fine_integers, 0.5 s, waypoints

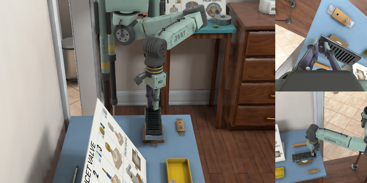R 687 140 911, 0 0 -100, 85 53 0, 16. Base. Camera 1890 156 1674, -86 -6 -51, -6 100 -1
68706,13970,91104,15283,27443,-35,1558,0,0,0

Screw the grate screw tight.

68880,14132,91045,19997,24232,-34,0,-10,-9,0
